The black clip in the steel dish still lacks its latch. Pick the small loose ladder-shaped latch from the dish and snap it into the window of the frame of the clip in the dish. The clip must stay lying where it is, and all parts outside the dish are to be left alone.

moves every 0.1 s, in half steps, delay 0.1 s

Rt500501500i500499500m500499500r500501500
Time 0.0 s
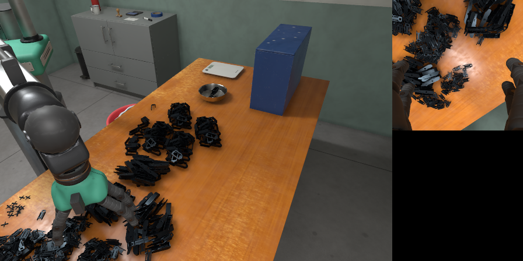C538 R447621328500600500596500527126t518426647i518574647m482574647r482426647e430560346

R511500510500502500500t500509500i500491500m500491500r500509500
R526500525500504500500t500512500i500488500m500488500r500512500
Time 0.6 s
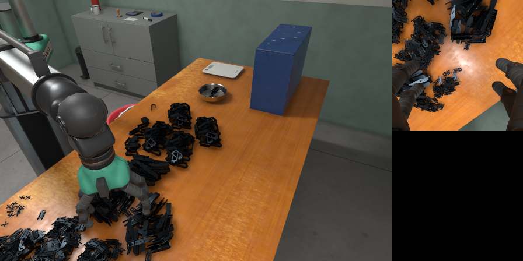C538 R460621340502600498598499522097t518442647i518556647m482556647r482444647e440560358

R578498564495510491500t500506500i500488500m500488500r500512500
R580498564493508491500t500507500i500489500m500489500r500511500
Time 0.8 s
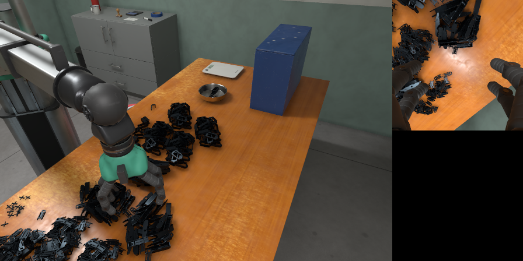C538 R469621347505600496598496518087t518445647i518549647m482549647r482451647e447560365

R580498564494508489500t500508500i500489500m500489500r500511500
R580496564494510487500t500508500i500488500m500488500r500512500
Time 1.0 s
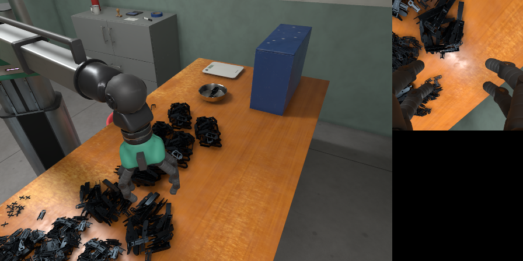C538 R480621356510599493599491514073t518452647i518541647m482541647r482459647e453560373

R576496566494510485500t500509500i500488500m500488500r500512500
R576494568494508485500t500509500i500488500m500488500r500512500
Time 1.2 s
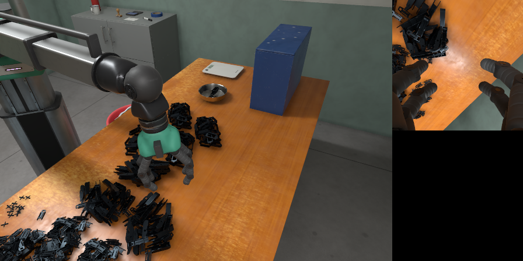C538 R487620361514599490599488511063t518456647i518535647m482535647r482465647e458560381

R574494569496508485500t500510500i500488500m500488500r500512500
R571494573498508486500t500512500i500494500m500494500r500506500
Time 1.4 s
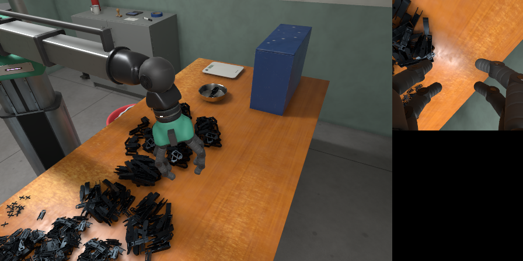C538 R496620369519598488598482508050t518462647i518528647m482528647r482472647e463560389

R569494574498508486500t500512500i500494500m500494500r500506500
R566494578498508488500t500512500
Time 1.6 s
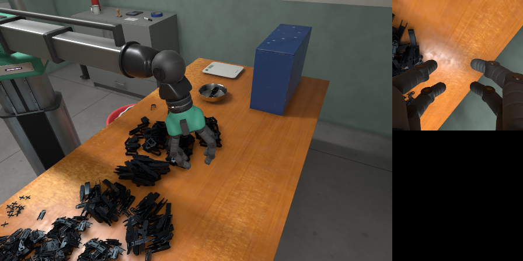C538 R504619377523596487597477505039t518470647i518525647m482525647r482475647e467560398

R561494581500508488500t500502500i500494499m500494499r500506499
R557494585504508489500t500505498i500489497m500489497r500511497
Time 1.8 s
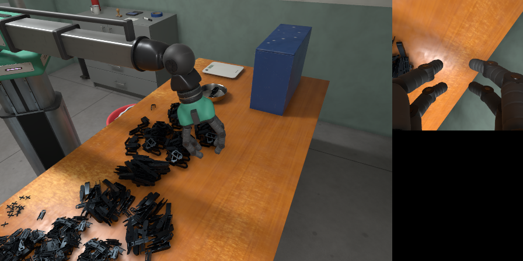C538 R511618387527595486596473502031t518475647i518522647m482522647r482478647e471560406

R550496588506508491500t500502499i500497499m500497499r500503499
R546498591505508493500t500507498i500494498m500494498r500506498
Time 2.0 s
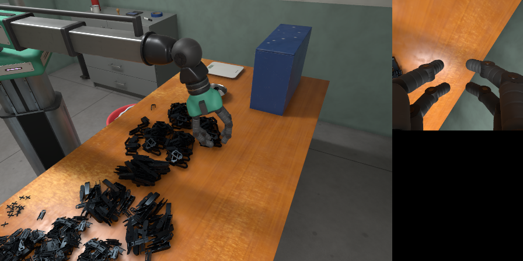C538 R517618396530594487595470498024t518477646i518516645m482516645r482484645e475560415

R539498594507506495500t500502501i500506501m500506501r500494501
R532500597509506497500
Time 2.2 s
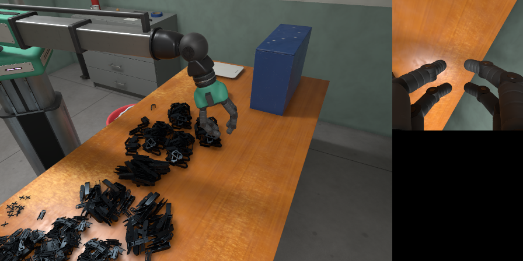C538 R521617407531594488595468495021t518480645i518516645m482516645r482484645e478560423

R526502598510506500500
R524502599510506500500i500502501m500502501r500498501
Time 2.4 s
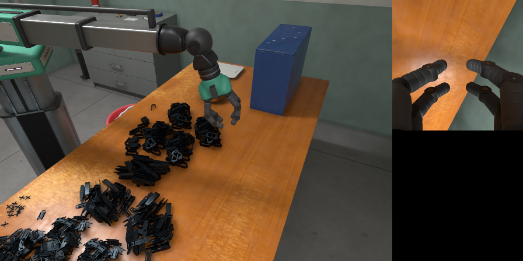C538 R524618418531595491594468492026t518479646i518521646m482521646r482479646e481560432

R520502599512506500500
R516502598514506500500
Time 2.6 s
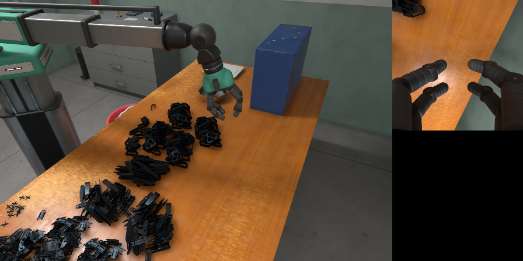C538 R526618429531595494594468488027t518479647i518522646m482522646r482478646e483560440

R514502600514506502500
R511502601514506502500
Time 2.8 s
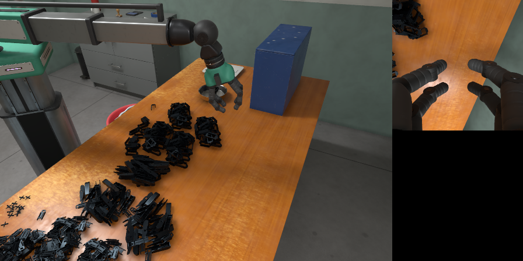C538 R528618441530595498594470484027t518479647i518522647m482522647r482478647e485560448

R507502601516506503500
R505502600515504505500
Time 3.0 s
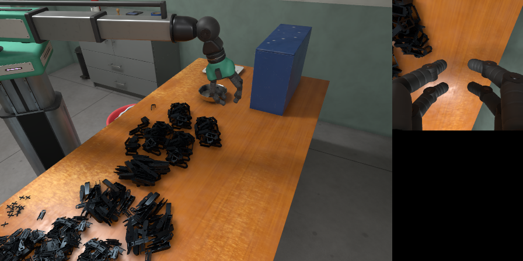C538 R529618452529596503594472480027t518479647i518522647m482522647r482478647e486560456

R503502602515504505500
R501500602515506505500
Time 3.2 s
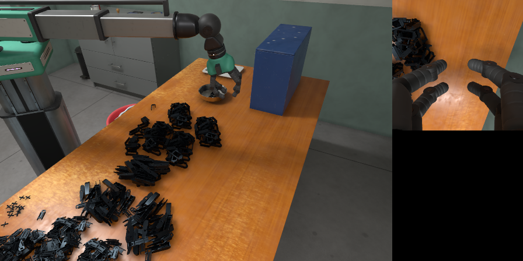C538 R529619464528596508594475477027t518479647i518522647m482522647r482478647e488560463

R497500601515506507500
R497500601513504506500
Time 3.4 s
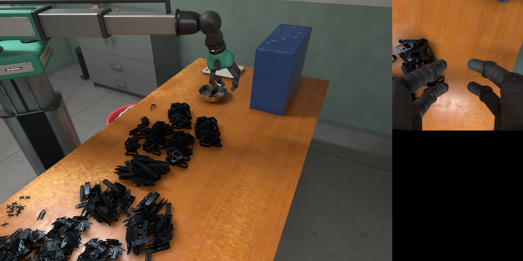C538 R529619475525596512594479473027t518479647i518522647m482522647r482478647e488560471

R495498601513504506500
R493498600513506506500
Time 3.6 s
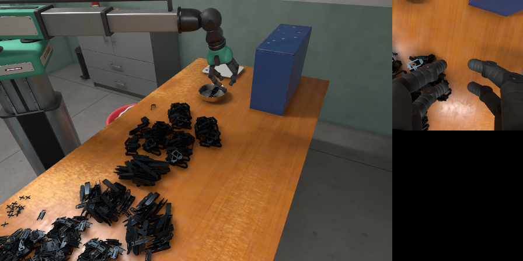C538 R528618487523596516594482471027t518479647i518522647m482522647r482478647e489559479

R491498600513506506500
R489500602513506506500
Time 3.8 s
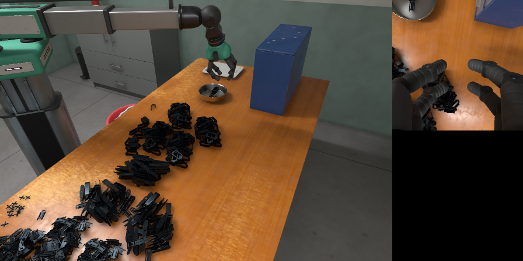C538 R527618498521596520594486467027t518479647i518522647m482522647r482478647e489559487

R489498602513506508500
R487498599511506508500
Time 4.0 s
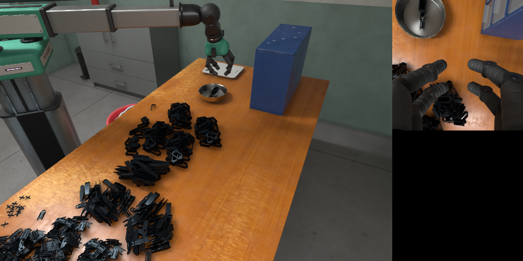C538 R526618513519595525593491464027t518479647i518522647m482522647r482478647e489560495

R485498601509506506500
R485498601509506506500
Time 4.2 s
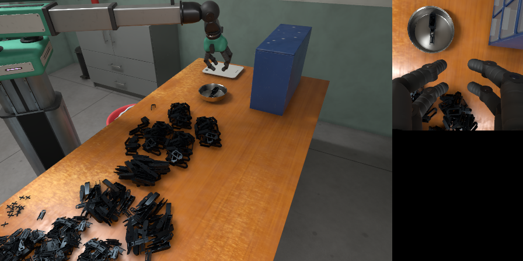C538 R524618522518595527592494462027t518479647i518522647m482522647r482478647e488560504

R486498595507506505500
R485498589505508505500
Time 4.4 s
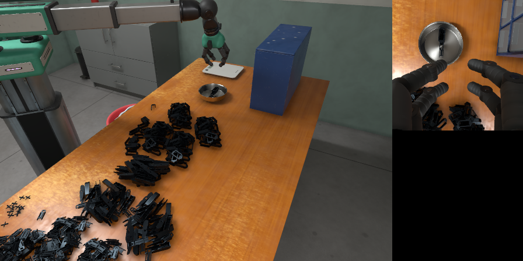C538 R523618532516594529591497460027t518479647i518522647m482522647r482478647e488560512

R487498577503506505500
R490498561504504503500
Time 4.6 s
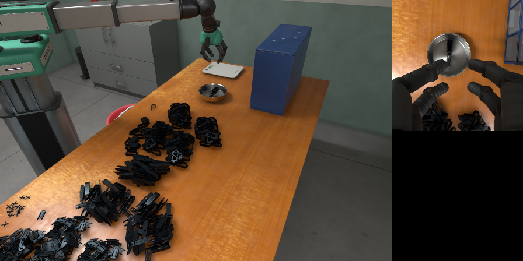C538 R521617541515594530590499457027t518479647i518522647m482522647r482478647e487560520

R494500537502504502500
R496500513
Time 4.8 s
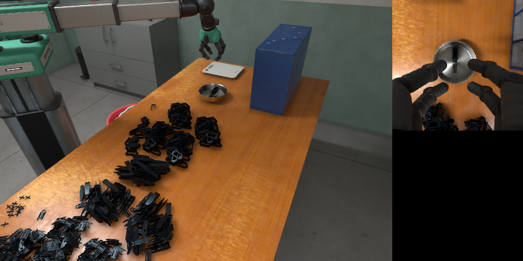C538 R520617546515594530590500456027t518479647i518522647m482522647r482478647e486560524

hold
hold
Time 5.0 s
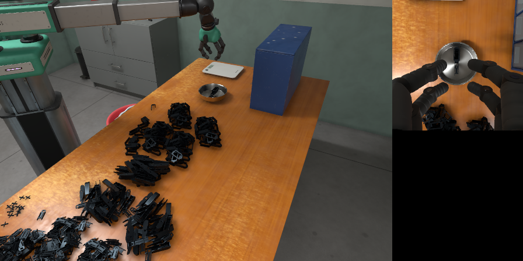C538 R520618546515594530590500455027t518479647i518522647m482522647r482478647e486560524

hold
R500506500e500508498
R500520500e500520498
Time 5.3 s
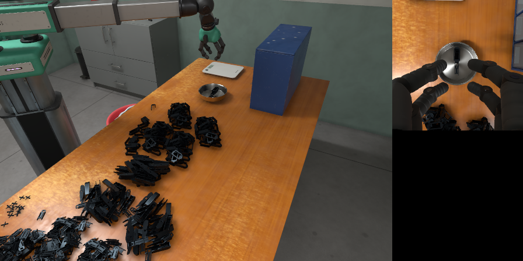C538 R520618546515594530590500455027t518479647i518522647m482522647r482478647e486560524

R500534500e500534500
R502544500e502540502
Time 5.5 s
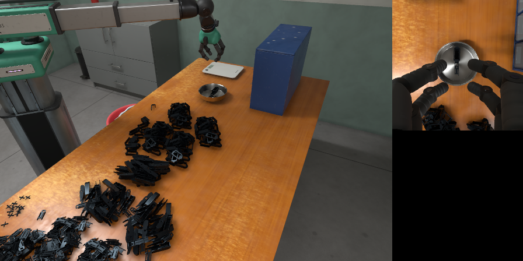C538 R520622546515594530590500455027t518479647i518522647m482522647r482478647e486564524

R500554500e503542505
R500556500e503544505
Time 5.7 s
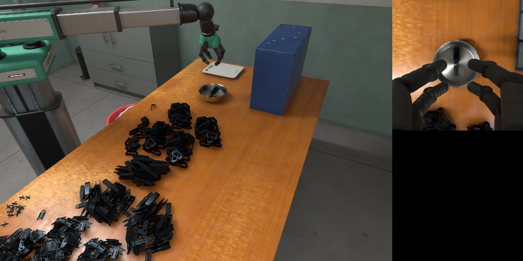C538 R520627546515594530590500456027t518479647i518522647m482522647r482478647e486569524

R500556500e502542502
R500552500e500542500
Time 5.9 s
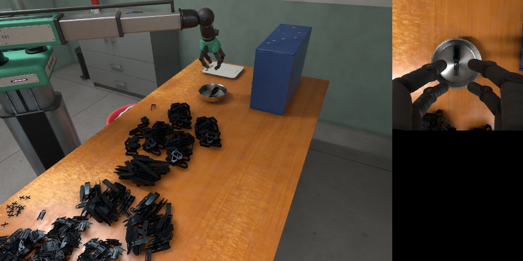C538 R520632546514595529590500456027t518479647i518522647m482522647r482478647e486574525

R500554500e500542500
R500554500e500542500
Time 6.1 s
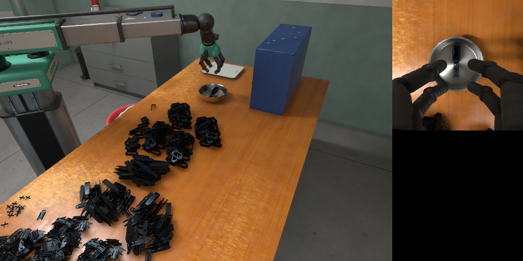C538 R520637546514595529590500456027t518479647i518522647m482522647r482478647e486579525

R500552500e500542500
R500552500e500542500
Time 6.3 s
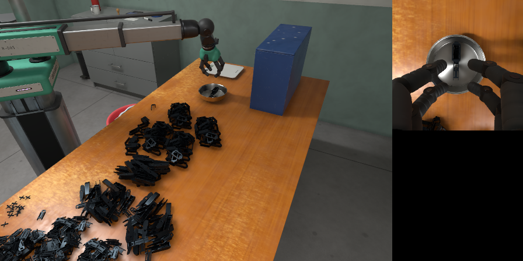C538 R520642546514595529590500456027t518479647i518522647m482522647r482478647e486584525

R500552500e500542500
R500552500e500542500
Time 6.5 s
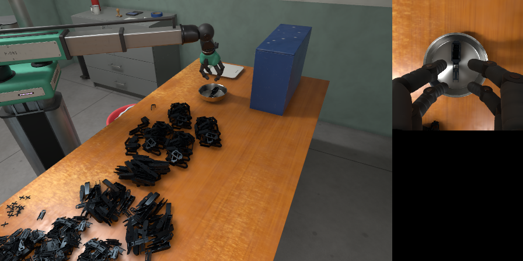C538 R520647546514595529590500456027t518479647i518522647m482522647r482478647e486589525

R500548500e500542498
R500538500e497540493
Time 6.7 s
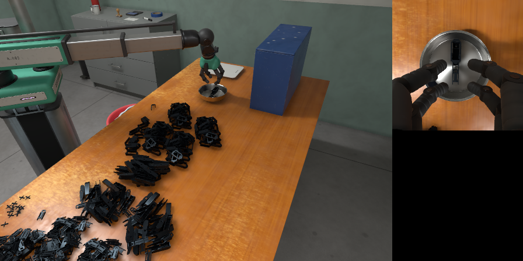C538 R520652546515594530590500456027t518479647i518522647m482522647r482478647e486594524

R500522500e499524496
hold
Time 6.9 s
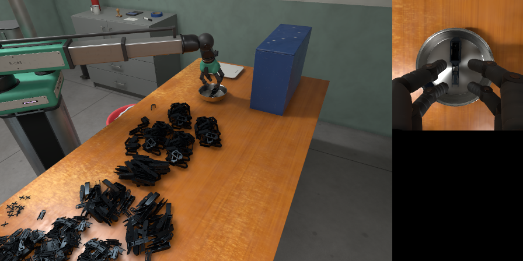C538 R520655546515594530590500455027t518479647i518522647m482522647r482478647e486597524

R500498500
hold
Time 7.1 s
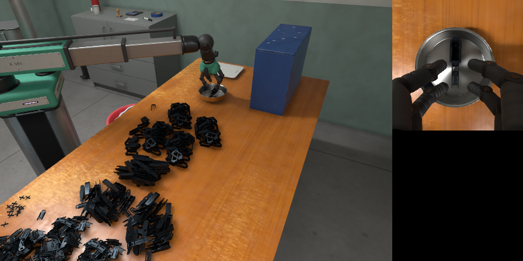C538 R520655546515594530590500455027t518479647i518522647m482522647r482478647e486597524

hold
R494500501500504500500
R487500504500508498500
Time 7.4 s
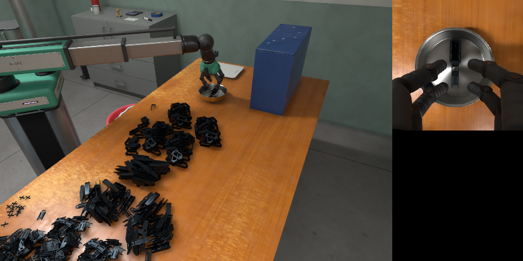C538 R520655546515594530589500455027t518479647i518522647m482522647r482478647e485597524

R491500503500506498500
hold
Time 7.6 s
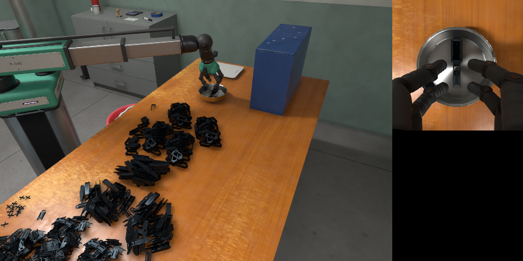C538 R518654547517594530588499452027t518479647i518522647m482522647r482478647e483597525

hold
hold
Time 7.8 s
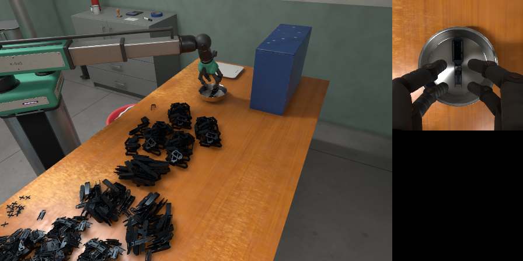C538 R518654547517594530588499452027t518479647i518522647m482522647r482478647e483597525

hold
R500510500e500512500
R500528500e500528500
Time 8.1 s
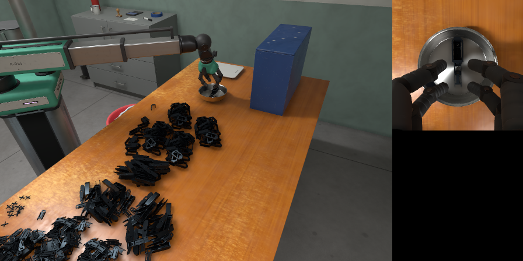C538 R518655547517594530588499452027t518479647i518522647m482522647r482478647e483597525

R500542500e500540500
R500548500e502544502
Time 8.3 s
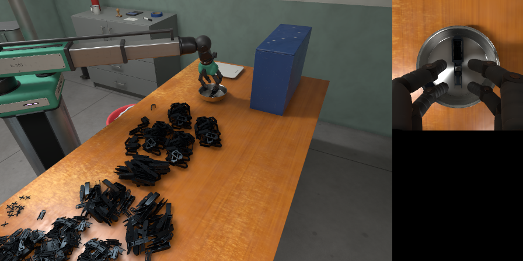C538 R518659547517594530588499452027t518479647i518522647m482522647r482478647e483602525

R500546500e500542500
R500536500e500538498
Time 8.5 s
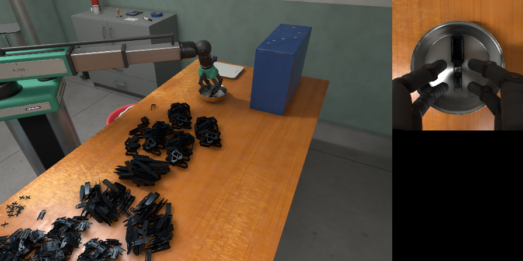C538 R518664547517594530588499452027t518479647i518522647m482522647r482478647e483607525

R500520500e500520498
hold
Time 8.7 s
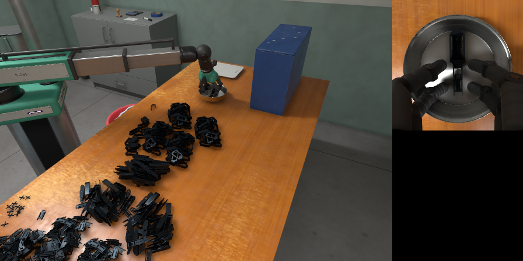C538 R518667547517594530588499452027t518479647i518522647m482522647r482478647e483610524

hold
Rm500496500r500504500
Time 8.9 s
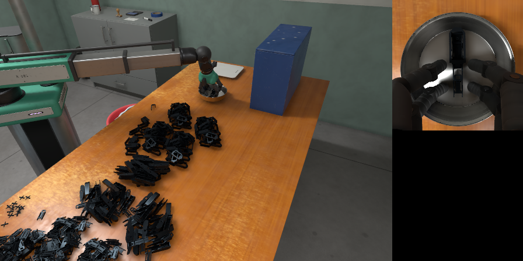C538 R518668547517594530588499452027t518479647i518522647m482522647r482478647e483610525

Rm500497501r500503501
Rm500497501r500503501
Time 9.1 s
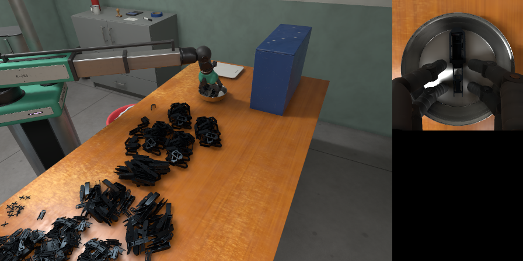C538 R518667547517594530588499452027t518479647i518522647m482520647r482480647e483610525

Rm500497501r500503501
Rm500496500r500504500
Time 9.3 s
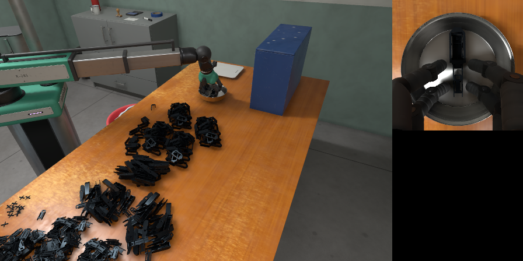C538 R518667547517594530588499452027t518479647i518522647m482519647r482481647e483610525

Rm500495499r500505499
Rm500495499r500505499
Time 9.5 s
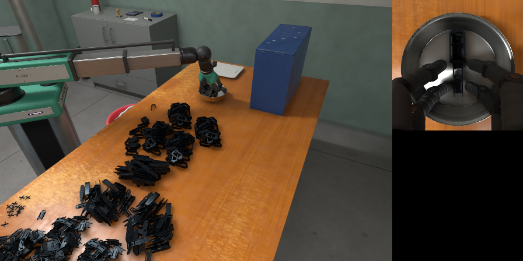C538 R518667547517594530588499452027t518479647i518522647m482516648r482484648e483610525

Rm500495499r500505499
Rm500495499r500505499
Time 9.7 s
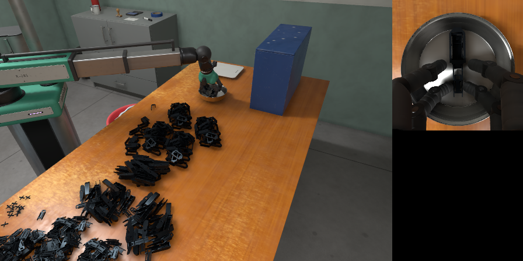C538 R518667547517594530588499452027t518479647i518522647m482513647r482487647e483610525

Rm500495499r500505499
Rm500495499r500505499
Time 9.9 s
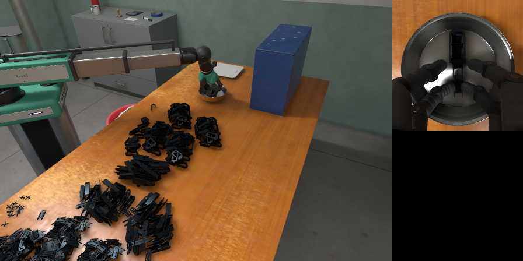C538 R518667547517594530588499452027t518479647i518522647m482511646r482489646e483610525

hold
Rm500495499r500505499
